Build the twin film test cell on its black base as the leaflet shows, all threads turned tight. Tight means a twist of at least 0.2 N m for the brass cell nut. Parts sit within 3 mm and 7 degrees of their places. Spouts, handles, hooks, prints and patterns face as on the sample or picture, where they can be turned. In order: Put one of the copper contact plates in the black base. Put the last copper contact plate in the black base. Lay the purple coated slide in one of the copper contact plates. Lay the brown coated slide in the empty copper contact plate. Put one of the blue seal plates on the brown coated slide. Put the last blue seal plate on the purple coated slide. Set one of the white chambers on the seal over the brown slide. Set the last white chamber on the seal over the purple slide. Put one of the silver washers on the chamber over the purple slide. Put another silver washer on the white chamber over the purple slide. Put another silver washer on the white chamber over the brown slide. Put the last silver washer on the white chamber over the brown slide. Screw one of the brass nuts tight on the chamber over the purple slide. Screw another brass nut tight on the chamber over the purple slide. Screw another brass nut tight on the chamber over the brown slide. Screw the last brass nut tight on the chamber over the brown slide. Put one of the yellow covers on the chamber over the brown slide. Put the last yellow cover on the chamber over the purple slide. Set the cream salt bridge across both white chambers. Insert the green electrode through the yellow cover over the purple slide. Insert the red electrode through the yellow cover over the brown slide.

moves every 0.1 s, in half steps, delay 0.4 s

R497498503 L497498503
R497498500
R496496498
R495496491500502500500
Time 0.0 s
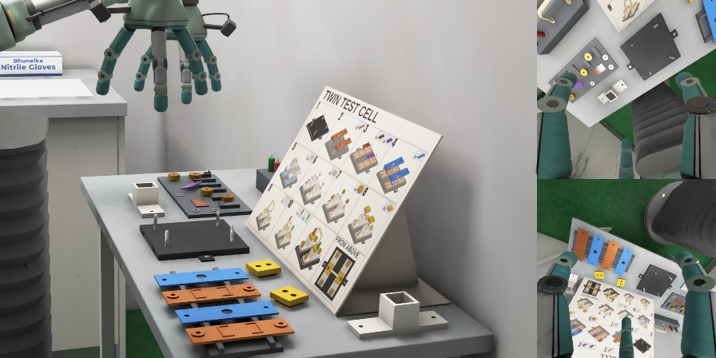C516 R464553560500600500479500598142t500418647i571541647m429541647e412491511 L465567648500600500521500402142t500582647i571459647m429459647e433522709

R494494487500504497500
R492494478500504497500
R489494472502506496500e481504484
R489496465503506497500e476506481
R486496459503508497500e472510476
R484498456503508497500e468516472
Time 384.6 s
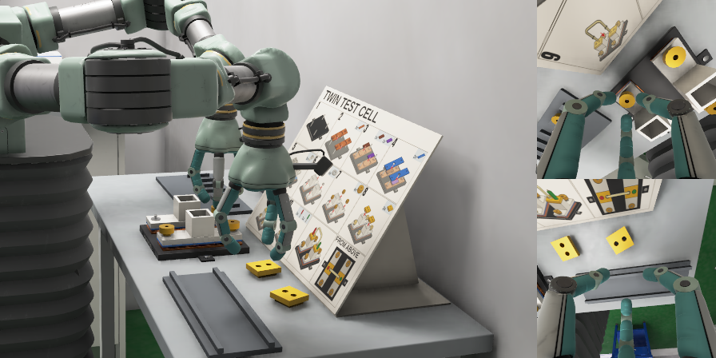C516 R503606553500600501467501405055t500465646i531517647m469518647e463541495 L484615638500600500504500400033t500524647i522488647m479487647e451532696

L498514501
L498508501
hold
hold
hold
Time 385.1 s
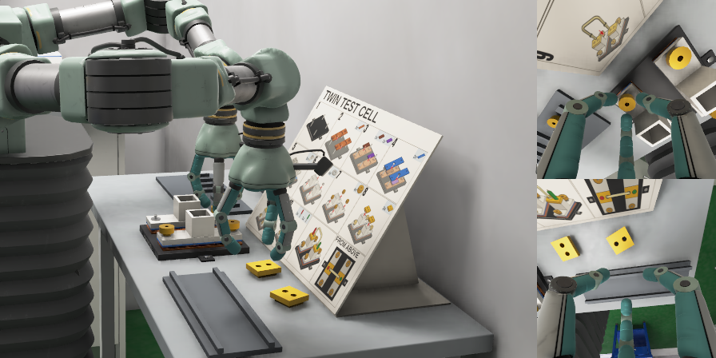C516 R503606553500600501467501405055t500465646i531517647m469518647e464541495 L484618638499600500505500400031t500524647i520488647m480488647e451534696

Lt500495500i496503500m504503500
L497498503499502498500
Lt500495500i496503500m504503500
L497498503500504500500t500499500i495502500m505502500
Li495502500m505502500
L498498501500504500500t500498499i499501499m501500499
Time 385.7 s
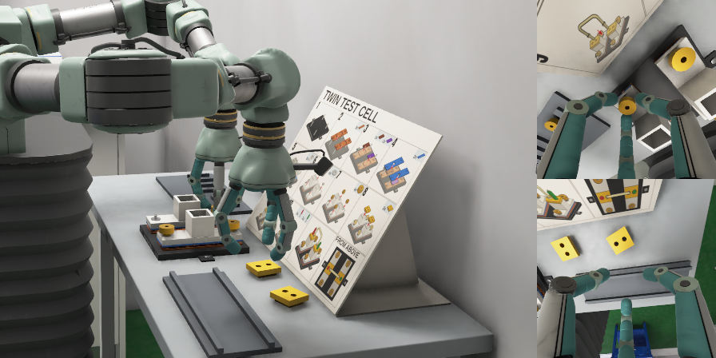C516 R503606553500600501467501405055t500465646i531517647m469518647e463541495 L484619638500600500505500400026t500521647i518490647m482490647e451535696

L497498500500508500500t500487495i487507493m513507493
L497498500500514500500t500478489i476514483m524514483
L496498501500518500500t500472484i469518476m532518476
L497498503500518500500t500476486i472517479m528516479
L497496503500518497500t500482491i479514486m523512486
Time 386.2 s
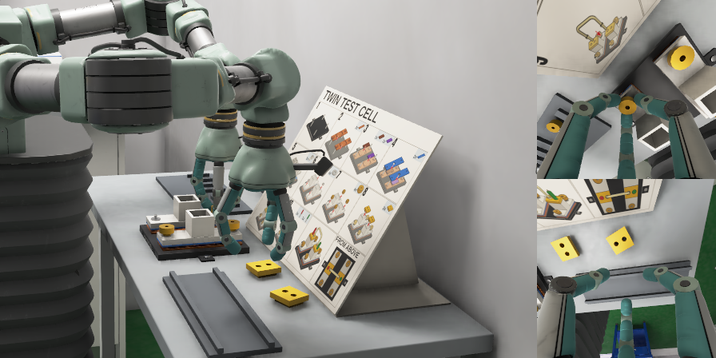C516 R503606553500600501467501405055t500465646i531517647m469518647e464541495 L484619638500600500501500400021t500520647i515491647m484491647e451535696

L497496503500518497500t500481490i478515484m524512484
L497496503500516500500t500478488i475517481m527513481
L497496503500514500500t500482491i479515486m523510486
L498496501500510500500
L498496501500510500500t500479489i477517483m526510484
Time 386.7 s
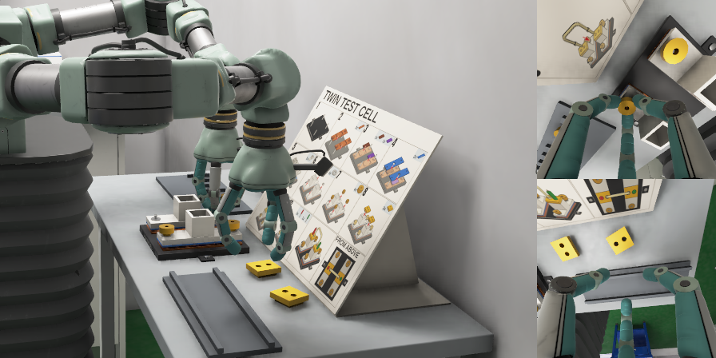C516 R503606553500600501467501405055t500465646i531517647m469518647e464541495 L484619638500600500487500401018t500518646i514491646m485494646e451535696

L498496501500510500500t500482491i480516486m524508487
L498496501500510500500i480517486
L498496501500508500500t500479489i477519483m527509484
L498496501500508500500t500477487i475521479m530510480
L498496501500510500500t500475485i472522476m533511477
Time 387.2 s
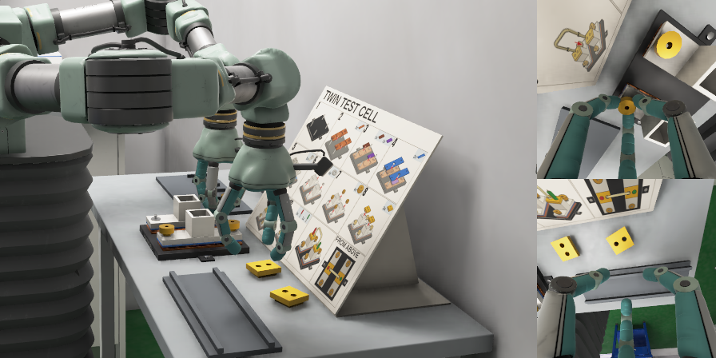C516 R503606553500600501467501405055t500465646i531517647m469518647e464541495 L484619638500600500478500402018t500518646i514490646m485495646e451535695

L498496501499510498500
L498496501499510498500i473523476m533510477
L498496501500510500500
L498496501500510500500
L498496501500510500500t500476486i474525476m533508477
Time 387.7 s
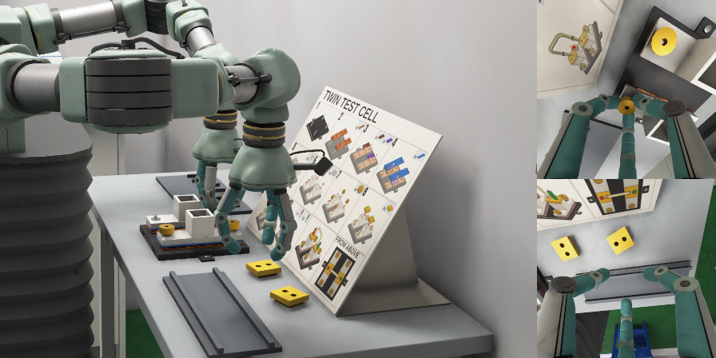C516 R503606553500600501467501405055t500465646i531517647m469518647e464541495 L484619638499600500471500404018t500518646i513490646m485495646e451534695

L498496501500510500500
L498496501500510500500
L498496501502508499500i474526476m534507477
L498496501500506497500
hold
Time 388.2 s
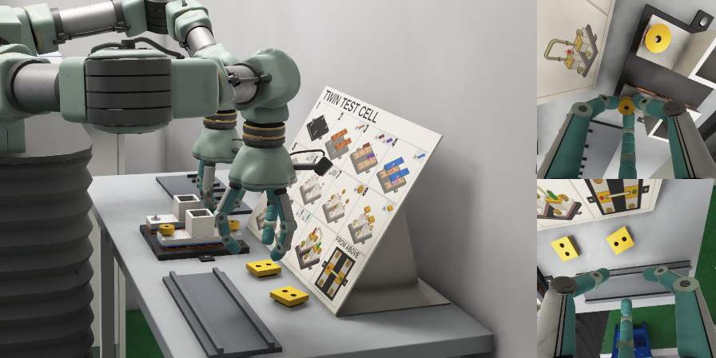C516 R503606553500600501467501405055t500465646i531517647m469518647e464541495 L483619638500600500464499407017t500517646i513489646m485495645e451534695

L498496501500504500500i475527476m534506478
L498496501500504500500
L498496501500504500500
Li475527476m534505478
hold
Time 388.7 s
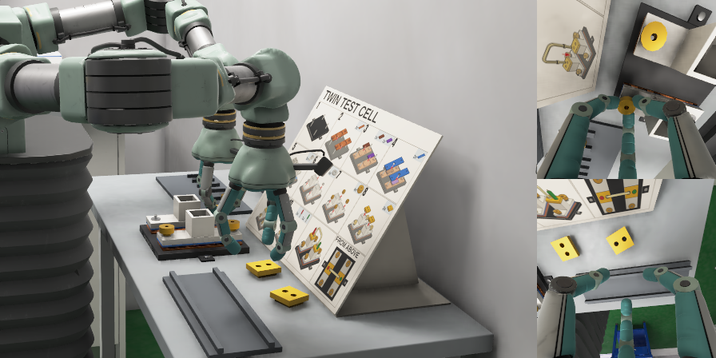C516 R503606553500600501467501405055t500465646i531517647m469518647e464541495 L483619638500600500460500408017t500517646i513489646m485495645e451534695

hold
L498496501500500500500t500487494i484513490m519505490
L500496500500496500500t500501500i499500500m500501500
L500496500500494500500t500502500i501499500m499500500
L498496501500494500500t500502500i502499500m498498500
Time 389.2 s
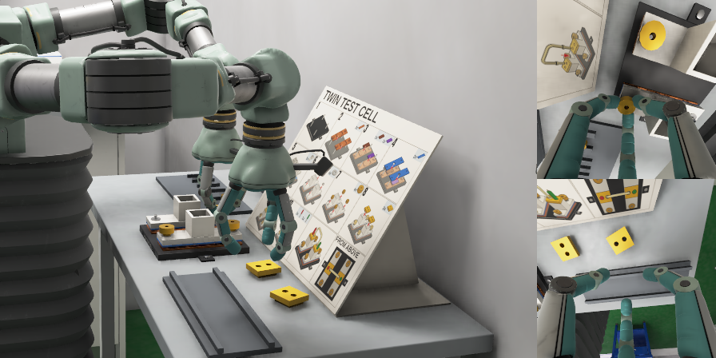C516 R503606553500600501467501405055t500465646i531517647m469518647e464541495 L483619638500600500459500409017t500517646i514490646m486495645e451534695

L498498501500494500500t500503500i503499500m498498500
L498498501500490500500i503499500
L496498501500472500500m499498500
L496498501500454500500t500500499m500499499
L496498501500440500500t500499500i501500500m499498500
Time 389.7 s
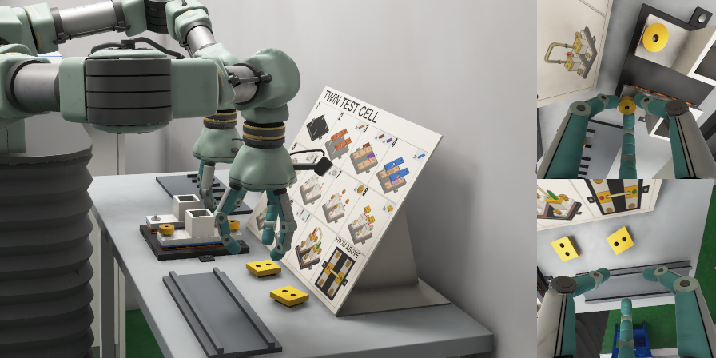C516 R503606553500600501467501405055t500465646i531517647m469518647e464541495 L484619638500600500463500407024t500521646i516488646m482494646e451534695

L497496503499442498500t500497500i498504500m504499500
L497496503499460498500t500497501i497504500m504499501
Lt500496500
L496498501500498500500t500501500i496503500m504502500
Lt500495498i494503497m506503497
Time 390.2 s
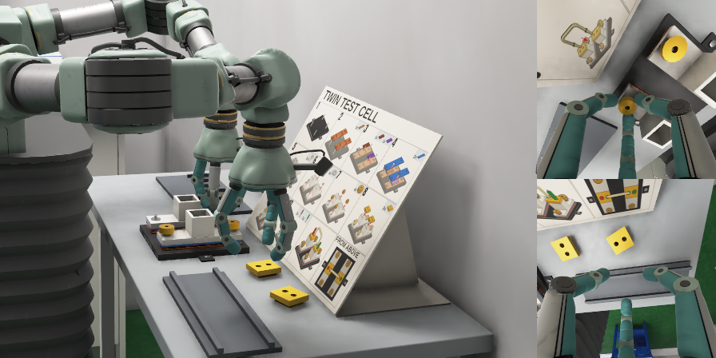C516 R503606553500600501467501405055t500465646i531517647m469518647e464541495 L484619638500600500497500400027t500522646i518488646m481492646e451535696

L497500500500504500500t500485493i482510489m518510489
L497500500500504500500t500475487i472516480m527516480
L497498500500508500500t500474485i470518477m530517477
L496496501500510500500
L496496501500512500500
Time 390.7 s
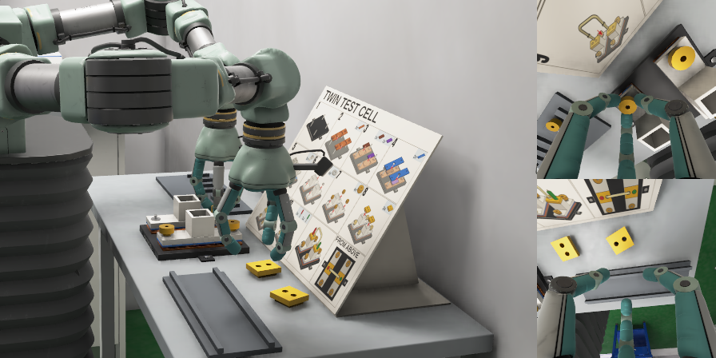C516 R503606553500600501467501405055t500465646i531517647m469518647e464541495 L484619638500600500504500400021t500521647i516491647m485492647e451535696

L496496501500514500500
L496496501500514500500i472519478
L496496501500514500500
L496496501500514500500
L496496501500512500500
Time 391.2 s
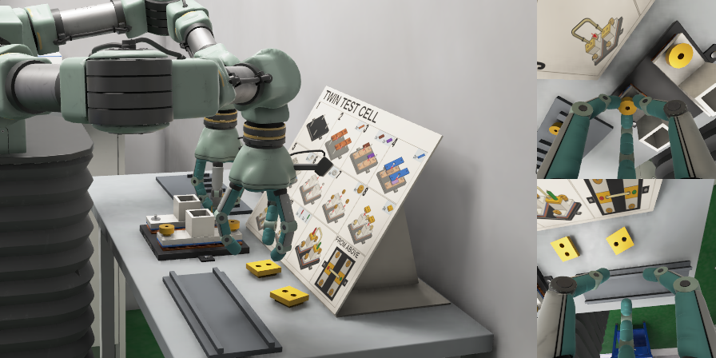C516 R503607553500600501467501405055t500465646i531517647m469518647e463541495 L484619638500600500497500400018t500518646i513491646m485492646e451535696

L494496502500510500500
L494496502500510500500
L494496502500510500500t500476486i474518479m532514477
L494496502500510500500
L494496502500510500500
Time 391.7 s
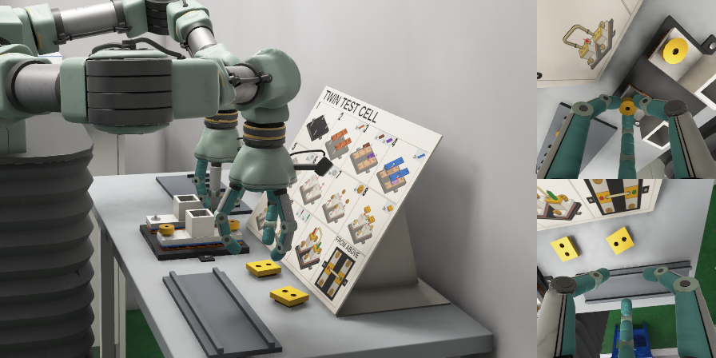C516 R503607553500600501467501405055t500465646i531517647m469518647e463541495 L484619638500600500487500401018t500518646i513491645m484493646e451535695

L494496502500510500500
L494496502500510500500
L494496502500510500500i474519479m533513476
hold
hold
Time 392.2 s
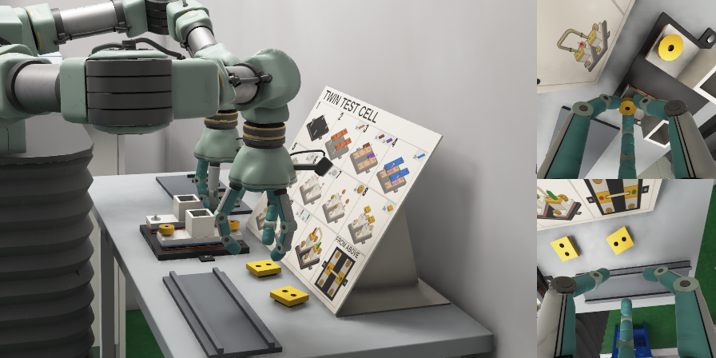C516 R503607553500600501467501405055t500465646i531517647m469518647e463541495 L484619638500600500480500402018t500519646i513491645m484494646e451535695

hold
Lt500481490i479518484m526508484
Lt500483492i481517486m523506487
Li480517486
Lt500482491i478518484m525507485
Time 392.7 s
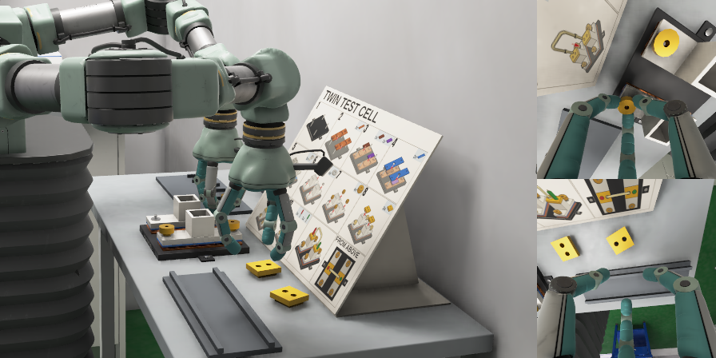C516 R503606553500600501467501405055t500465646i531517647m469518647e463541495 L483619638500600500476500403018t500518645i515491646m486495645e451534695

L498498501500502500500t500478488i474520480m529509481
L498498501500506500500t500476486i472521477m531511478
L498496501500508500500m531510478
L498496501500510500500
Li472522477
hold
L498496501499502498500
Lm532509478
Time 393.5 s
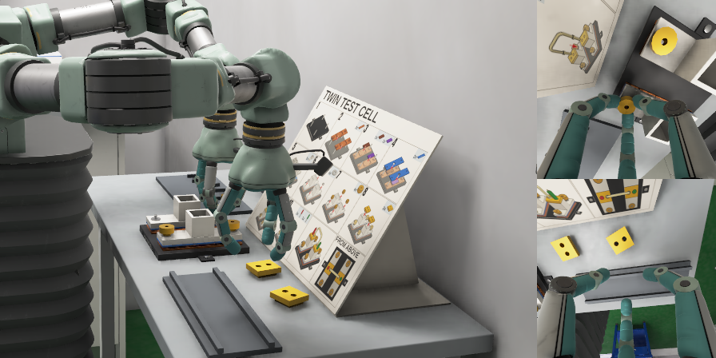C516 R503606553500600501467501405055t500465646i531517647m469518647e464541495 L483619638499600500472500404018t500518645i515491646m486494645e451534695

hold
hold
L500496503500504500500
L500496503500508500500
L500496503502510499500i472523476m533508478
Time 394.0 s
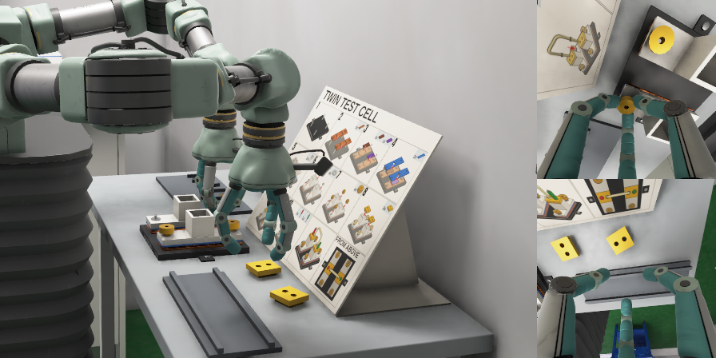C516 R503606553500600501467501405055t500465646i531517647m469518647e464541495 L483619638500600499470499405018t500518645i515491646m486494645e451534696

L498496501502510499500
hold
Lt500477487i473523477m533506478
hold
hold
L501496502500504500500
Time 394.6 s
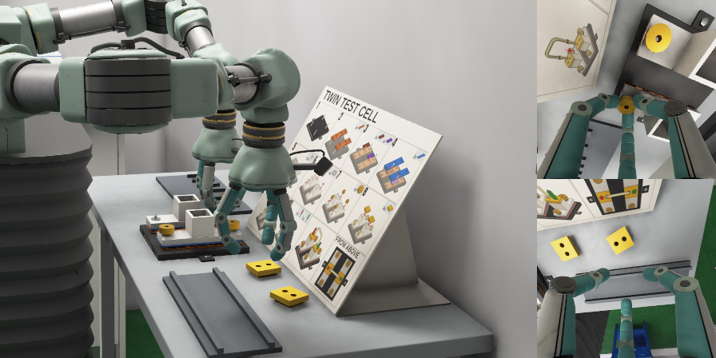C516 R503606553500600501467501405055t500465646i531517647m469518647e464541495 L483619638500600500465500406017t500518645i515491646m486495645e451534695

L501496502500508500500i473524476
L501496502500510500500
L501496502500510500500
Li473525476m533505478
hold
hold
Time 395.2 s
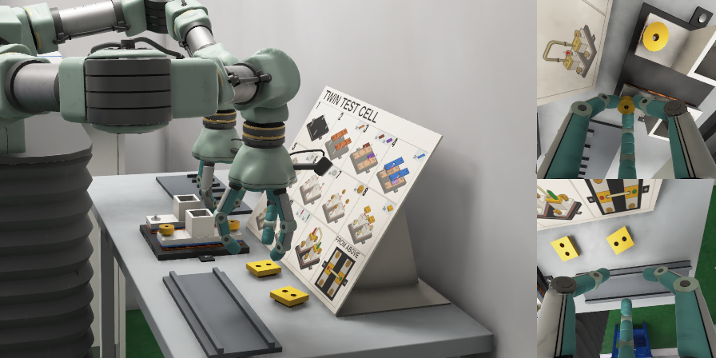C516 R503606553500600501467501405055t500465646i531517647m469518647e464541495 L483619638500600500462500408017t500518645i515490646m486495645e451534695

L498498501500500500500
Lm534504479
hold
hold
L498498501500500500500
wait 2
Lt500478488i473526476m534503479
Lt500484492i479519484m525507485
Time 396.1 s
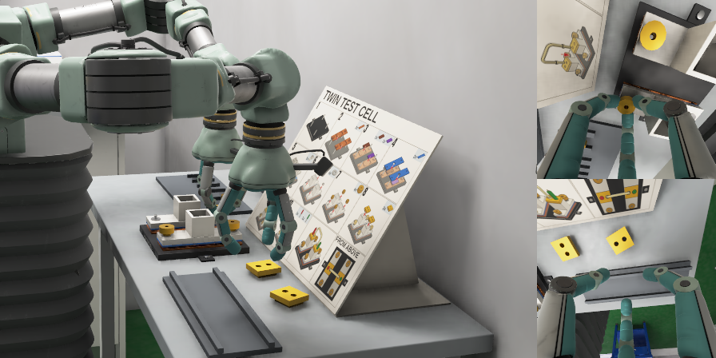C516 R503606553500600501467501405055t500465646i531517647m469518647e464541495 L483619638499600500460500408017t500518645i515491646m486494645e451534695

Lt500495498i494506497m508501497
L500496500499500498500t500501500i500499500m499500500
L500496500499496498500t500502500i502499500m498498500
L498498501500494500500t500503500i503499500m498498500
L498498501500494500500
L497498503500488500500
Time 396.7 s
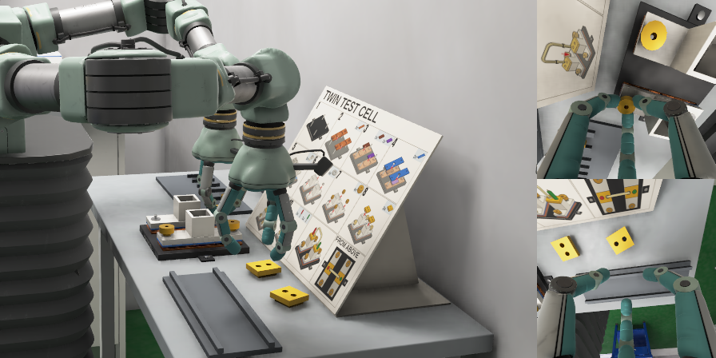C516 R503606553500600501467501405055t500465646i531517647m469518647e464541495 L483619638499600500460500408018t500518645i516491646m486495645e451534695

L497498503500470500500m501499499
L496498501500452500500m501499499
L496498501500440500500
L498496501500444500500t500502500i497502500m503500501
L498498501500464500500t500502501m502500502
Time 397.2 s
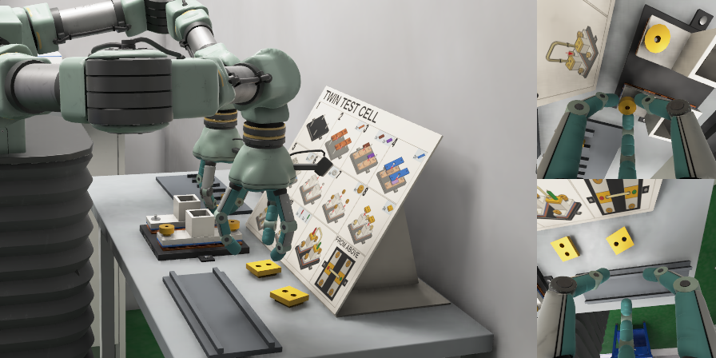C516 R503607553500600501467501405055t500465646i531517647m469518647e464541495 L484619638500600500465500406026t500522646i518489646m482493646e451534695

Li497502500m502500501
Li496502500m499498500
L496498501500502500500i499501500
L496498501500504500500t500489496i488507494m514508493
L496498501500504500500t500480490i477514484m526515484
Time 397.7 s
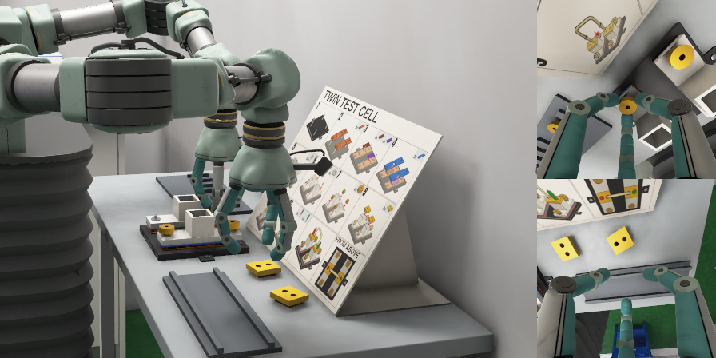C516 R503606553500600501467501405055t500465646i531517647m469518647e464541495 L484619638500600500503500400025t500523646i517490646m484491646e451535696

L496496501499508498500t500475486i470518476m532519476
L497496500499512498500t500480489i474516481m527516481
L497496500500514500500t500478488i475518480m528516479
L497496500500514500500t500477487i477520480m529516477
L497496500500514500500
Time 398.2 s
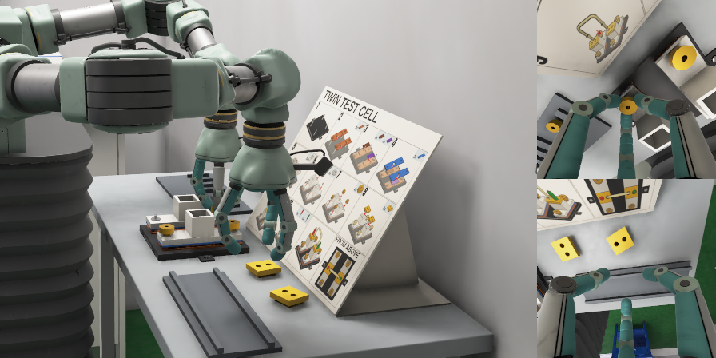C516 R503607553500600501467501405055t500465646i531517647m469518647e463541495 L484619638500600500503500400019t500520645i514491646m486492645e451535696

L497496500500514500500m530516477
L497496500500512500500i478521481
L496494498500512497500
L496496498500510497500i480522481m531515477
L496496498500510500500
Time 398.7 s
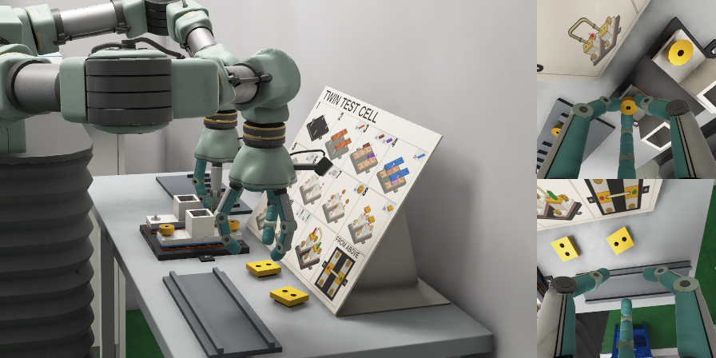C516 R503607553500600501467501405055t500465646i531517647m469518647e463541495 L484619638500600500493500400017t500520645i510489644m486493645e451535696

L496496498500510500500i480523481
L496496498500510500500
L496494498500510500500i481524481
L496496498500510500500
L496496498500512500500
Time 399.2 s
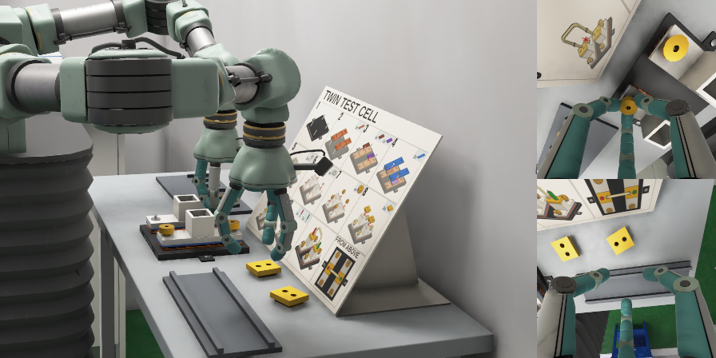C516 R503606553500600500467500405055t500465646i531517647m469518647e463541495 L484619638500600500485500401017t500520645i510489644m486493645e451535696

L496496498499510498500i481525481m531514477
L496496498499508498500
hold
Li482526481
hold
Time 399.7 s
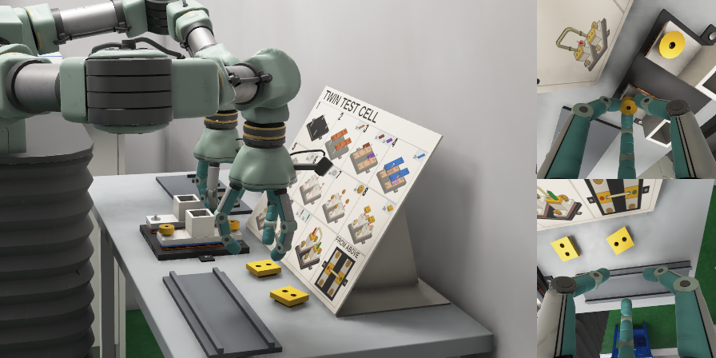C516 R503606553500600501467500405055t500465646i531517647m469518647e463541495 L484619638500600500479500402017t500520645i510490644m486493645e451534695

hold
L497498500500500500500
hold
Lt499477487i482527481m531513477
hold
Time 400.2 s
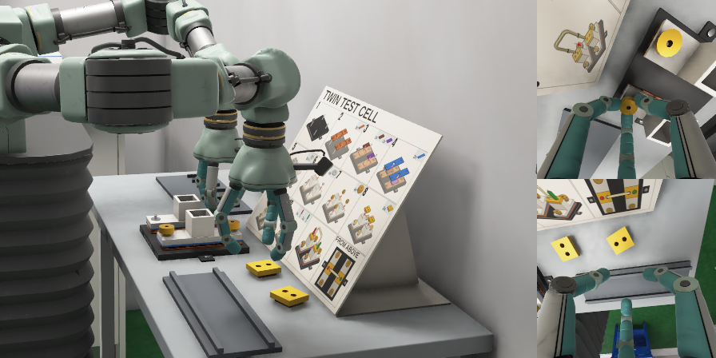C516 R503606553500600501467500405055t500465646i531517647m469518647e463541495 L484619638500600500476500403017t500520645i511490644m487493645e451534696

Lt499481490i484522485m526512483
Lt500492497i493508496m511505495
Lt500501500i500499500m499500500
Lt500502500i501499500m498499500
Li502500500
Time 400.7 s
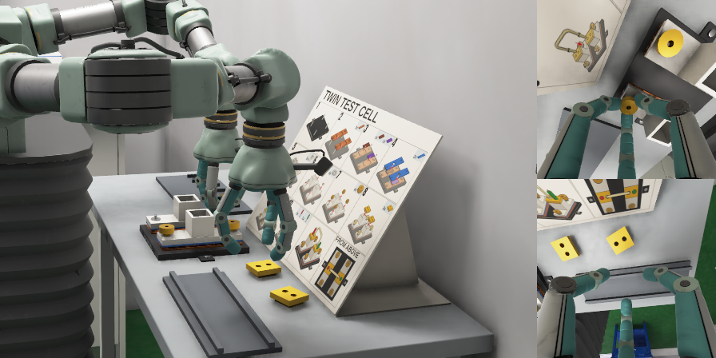C516 R503606553500600501467501405055t500465646i531517647m469518647e463541495 L484619638500600500477500403017t500521645i511491645m487493645e451535696

hold
L497496503
L496490501t500499500i500502499
L496482501500502500500t500498500
L496472498
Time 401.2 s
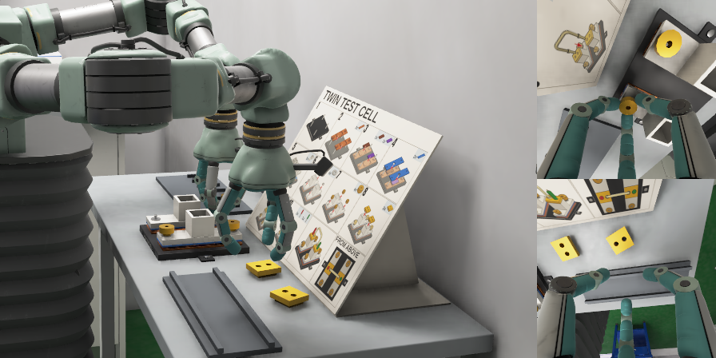C516 R503607553500600501467501405055t500465646i531517647m469518647e463541495 L484619638500600500476500403023t500523646i513488645m484492646e451534695

L497466500t500498500
L496466501i500501500m500499500
L497470503t500501501i504499501m497497501
L497480503i506498502m496497501
Lt500502501
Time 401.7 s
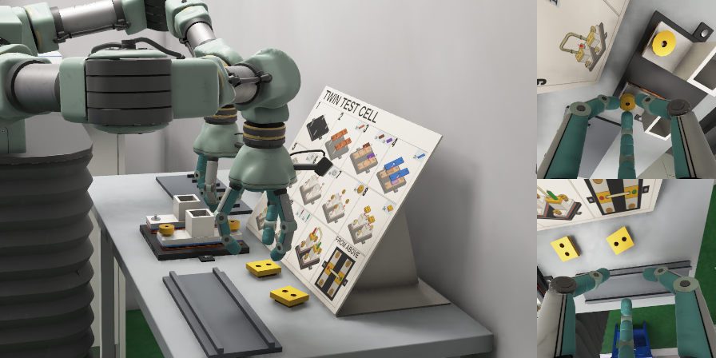C516 R503607553500600501467500405055t500465646i531517647m469518647e463541495 L484616638500600500475500403021t500521646i513489645m484492645e451533696

Li504499501
hold
Lt500501500m499499500
L497498503i501500500
L499498517
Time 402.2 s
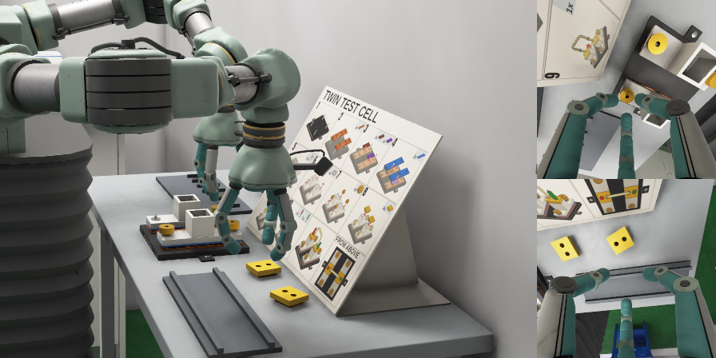C516 R503606553500600501467501405055t500465646i531517647m469518647e464541495 L484612638500600500475500403028t500522647i518488646m481489646e450529696

L500500537
L503500566
L503502590
L504504610
L505506617502498499500
L505506617
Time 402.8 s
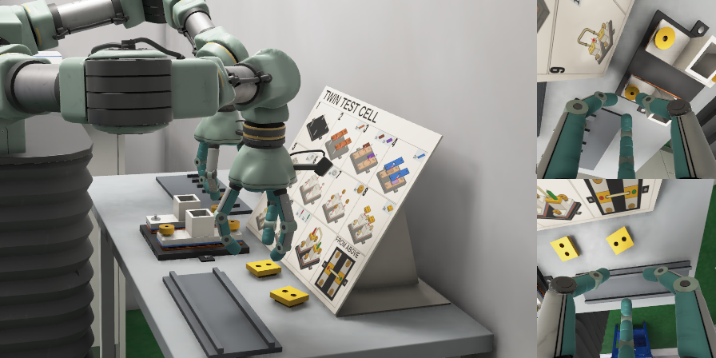C516 R503607553500600501467501405055t500465646i531517647m469518647e464541495 L484612642500600500475500403031t500523647i520488646m480488646e449529698

L505504608
L503502587
L502500561
L500500534
L499498514
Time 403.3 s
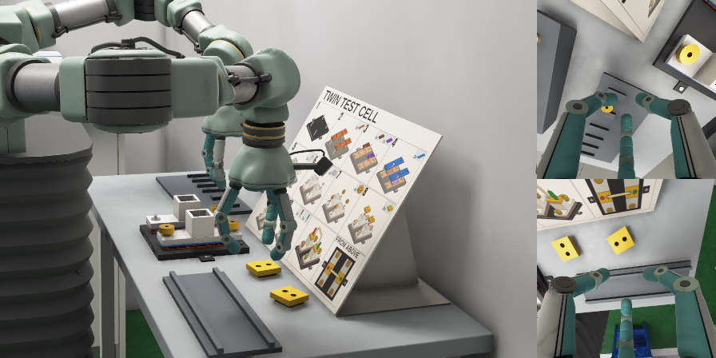C516 R503606553500600501467501405055t500465646i531517647m469518647e463541495 L486614667500600500476500403031t500523647i520488646m480488646e441530714

hold
hold
L497500500503510497500
L497502500507522496500
L496506498513538494500
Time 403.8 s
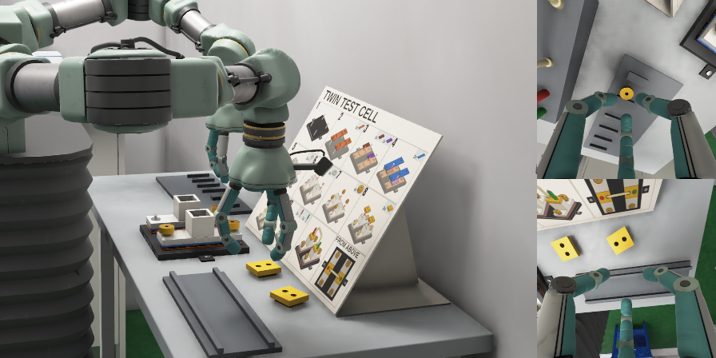C516 R503607553500600501467501405055t500465646i531517647m469518647e463541494 L487614678500600500476500403031t500523647i520488646m480488646e436531721

L495508497519552492500
L493512498522564489500
L493512498522570486500
L492512499520568483500
L492510499517562483500
L493508501511548485500
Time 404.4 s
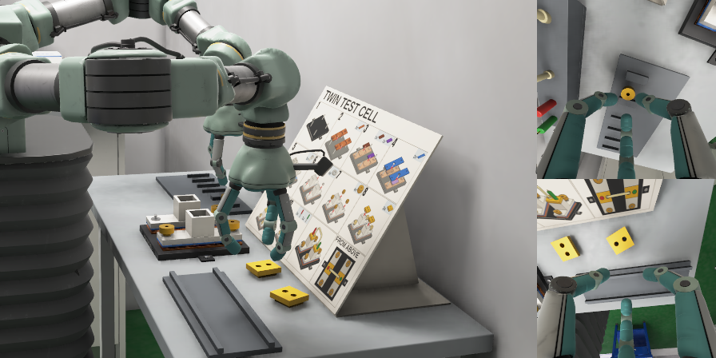C516 R503606553500600501467500405055t500465646i531517647m469518647e463541495 L487615678505600507456509410031t500523647i520488646m480488646e437529718

L496506501507534489500
L497510500503518495500
L497518500
L497524500
L500524503
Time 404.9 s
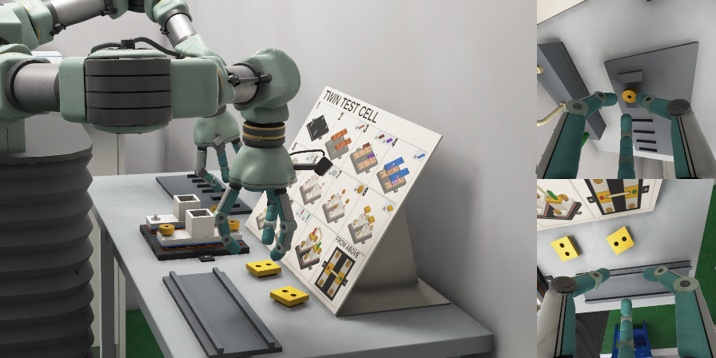C516 R503606553500600501467501405055t500465646i531517647m469518647e463541495 L486618678523596516421528446031t500523647i520488646m480488646e436526717

L502514506
L511504509
L515498511
L516498513
L516498513
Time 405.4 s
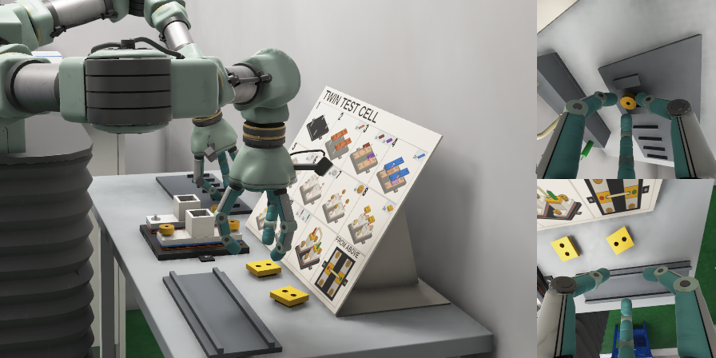C516 R503607553500600501467501405055t500465646i531517647m469518647e463541495 L486623678526595515417530453031t500523647i520488646m480488646e437529718

L515496511
L508488506
L498476501
L497456500498500504500
L497444500493500511500
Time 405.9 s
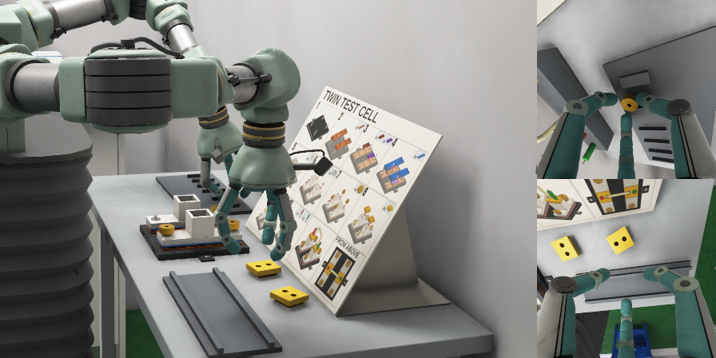C516 R503606553500600501467501405055t500465646i531517647m469518647e463541495 L490624680526595515417530452031t500524647i520488646m480488646e437530718

L500454503485500523500
L501474504479500534500
L501488504479500537500
L500494503483500530500
L497494500490500516500
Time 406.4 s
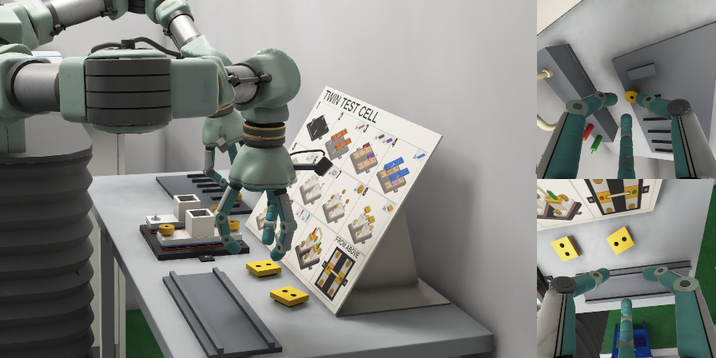C516 R503606553500600501467501405055t500465646i531517647m469518647e463541495 L491617680523596514417527452031t500524647i520488646m480488646e436526718

L496496498495500507500
hold
hold
hold
L497508503500508500500
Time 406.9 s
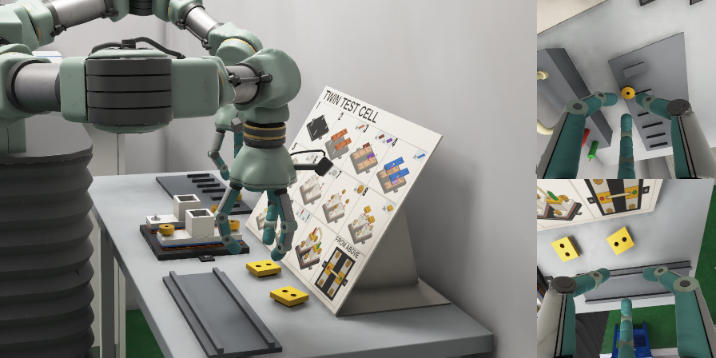C516 R503607553500600500467500405055t500465646i531517647m469518647e463541495 L491614680500600500413501450031t500524647i520488646m480488646e437528718

L497518503502518499500
L495532504502524499500
L495538504502524499500
L495540504500516500500
L497534503
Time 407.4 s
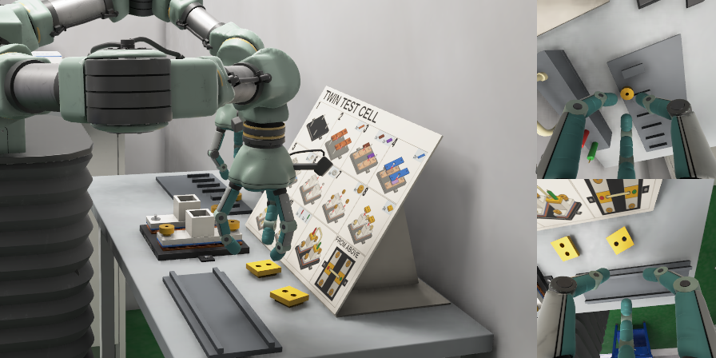C516 R503606553500600501467501405055t500465646i531517647m469518647e463541495 L491614680500600500413499451031t500524647i520488646m480488646e437528718

L497526500
L497518500
L497508500
hold
hold
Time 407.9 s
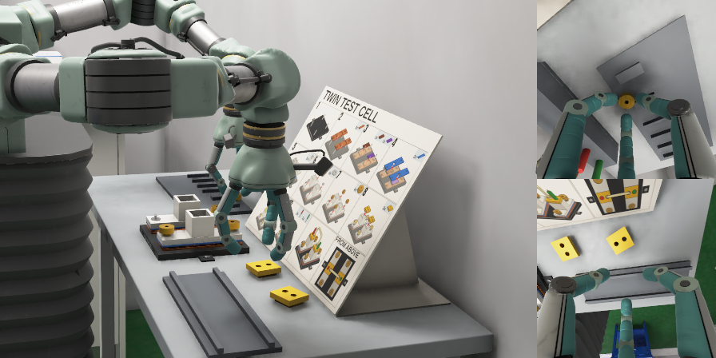C516 R503606553500600501467501405055t500465646i531517647m469518647e463541495 L490623681500600500406500465031t500524647i520488646m480488646e439534718

Lt500496500i497502500m503502500
Lt500495500i496503500m504502500
Lt500495500m504502500
Lt500495500i496503500m504503500
Lt500499500i496502500m504503500
Lt500497498i496502498m503502498
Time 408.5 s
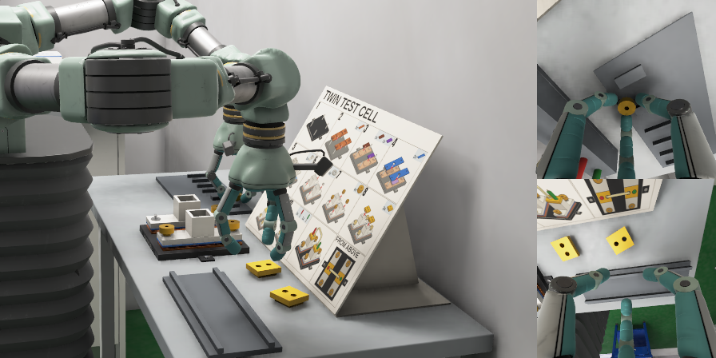C516 R503606553500600501467501405055t500465646i531517647m469518647e463541495 L490625680500600500407500464030t500523647i520488646m480488646e439535718

Lt500492496i490505495m509505495
Lt500487494i485508491m515508491
Lt500487494i484509491m516509491
hold
hold
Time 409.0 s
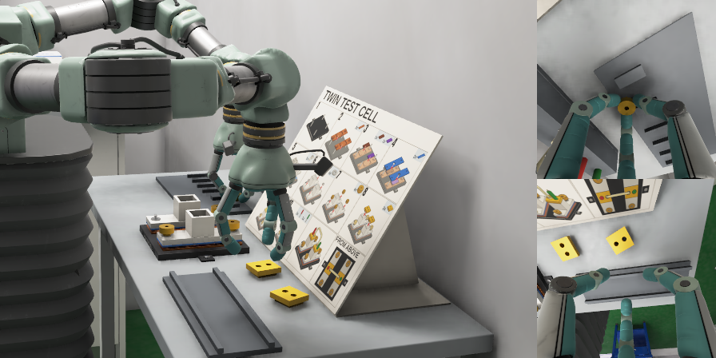C516 R503606553500600501467501405055t500465646i531517647m469518647e463541495 L490625680500600500407500464022t500519647i516491647m484491647e439535718

L497480503i485508492
L497460500499498498500
L493432495499486498500
L488418486500472500500
L481432477500450500500
